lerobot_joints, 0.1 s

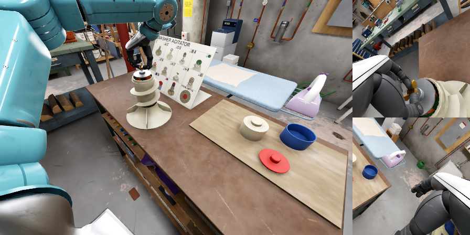R joints 153 65 -76 97 100 -115 35, 397 -368 421, 0 0 -100, 100 0 0, 96, tips 15 -12 123, 21 106 124, 4 106 125. L joints 144 44 -127 81 90 -114 127, 529 432 221, 0 0 -100, 26 -97 -1, 5, tips 18 -32 107, 18 -59 108, 6 -44 64. Torso joints 207. Base. Head 33 42. Camera 182 46 426, 62 41 -67, 55 -84 0
{"right_j1.pos": 153.0, "right_j2.pos": 65.3, "right_j3.pos": -75.8, "right_j4.pos": 97.3, "right_j5.pos": 99.6, "right_j6.pos": -115.1, "right_j7.pos": 34.8, "right_grip.pos": 100, "right_thumb_x.pos": 15.0, "right_thumb_y.pos": -12.0, "right_thumb_z.pos": 123.1, "right_index_x.pos": 21.2, "right_index_y.pos": 105.6, "right_index_z.pos": 124.3, "right_middle_x.pos": 4.0, "right_middle_y.pos": 106.3, "right_middle_z.pos": 125.3, "left_j1.pos": 144.3, "left_j2.pos": 43.9, "left_j3.pos": -127.2, "left_j4.pos": 81.5, "left_j5.pos": 90.1, "left_j6.pos": -113.8, "left_j7.pos": 126.8, "left_grip.pos": 5, "left_thumb_x.pos": 17.8, "left_thumb_y.pos": -32.2, "left_thumb_z.pos": 106.7, "left_index_x.pos": 18.1, "left_index_y.pos": -59.5, "left_index_z.pos": 108.0, "left_middle_x.pos": 6.5, "left_middle_y.pos": -44.4, "left_middle_z.pos": 64.2, "t1.pos": 206.7, "forward.pos": 0.0, "left.pos": 0.0, "turn_left.pos": 0.0, "pan.pos": 33.0, "tilt.pos": 42.0}

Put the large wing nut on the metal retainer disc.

{"right_j1.pos": 153.1, "right_j2.pos": 65.2, "right_j3.pos": -75.8, "right_j4.pos": 97.3, "right_j5.pos": 99.7, "right_j6.pos": -115.1, "right_j7.pos": 34.9, "right_grip.pos": 100, "right_thumb_x.pos": 15.0, "right_thumb_y.pos": -12.0, "right_thumb_z.pos": 123.1, "right_index_x.pos": 21.2, "right_index_y.pos": 105.6, "right_index_z.pos": 124.3, "right_middle_x.pos": 4.0, "right_middle_y.pos": 106.3, "right_middle_z.pos": 125.3, "left_j1.pos": 146.2, "left_j2.pos": 48.1, "left_j3.pos": -126.6, "left_j4.pos": 88.8, "left_j5.pos": 85.5, "left_j6.pos": -109.6, "left_j7.pos": 119.1, "left_grip.pos": 0, "left_thumb_x.pos": 17.4, "left_thumb_y.pos": -34.2, "left_thumb_z.pos": 105.6, "left_index_x.pos": 18.6, "left_index_y.pos": -54.6, "left_index_z.pos": 105.2, "left_middle_x.pos": 6.5, "left_middle_y.pos": -43.9, "left_middle_z.pos": 64.8, "t1.pos": 206.7, "forward.pos": 0.0, "left.pos": -0.1, "turn_left.pos": 0.0, "pan.pos": 32.9, "tilt.pos": 41.9}
